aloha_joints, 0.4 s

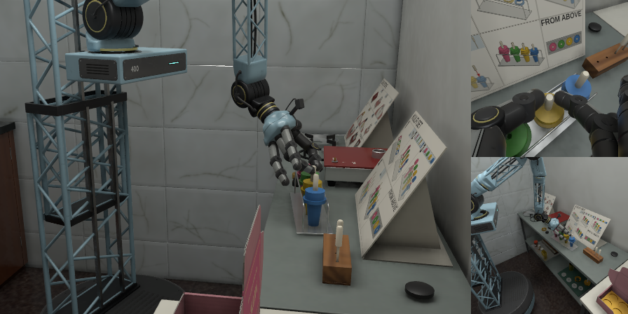R joints 8 55 13 130 23 -59 76, 709 -27 145, 75 -23 -62, -26 -96 5, 11, tips 0 -18 176, 30 101 175, 0 16 179, -30 95 176. Torso joints 676. Camera 1111 -1269 527, -43 86 -27, 89 45 0
[0.139, 0.953, 0.233, 2.270, 0.408, -1.038, 1.325, 0.07, 0.000, -0.018, 0.176, 0.030, 0.101, 0.175, 0.000, 0.016, 0.179, -0.030, 0.095, 0.176, 0.676]

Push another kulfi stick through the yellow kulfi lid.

[0.138, 0.919, 0.238, 2.284, 0.433, -1.022, 1.319, 0.14, 0.000, -0.024, 0.176, 0.030, 0.110, 0.169, 0.000, 0.022, 0.178, -0.030, 0.107, 0.169, 0.676]
